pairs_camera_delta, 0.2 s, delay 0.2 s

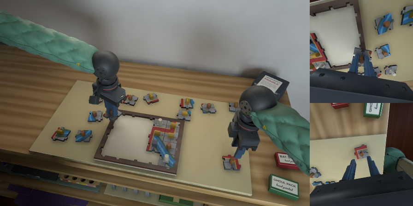R 258 146 764, -2 71 70, -6 70 -71, 34. L -155 31 880, -2 71 70, -82 -42 40, 16. Camera 733, 2 -71 -70

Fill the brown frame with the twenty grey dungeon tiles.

R: position x=+0 y=+0 z=+0 | L: position x=+85 y=+63 z=-61 rotation rx=-0.8 ry=+27.8 rz=+27.1 grip=-16
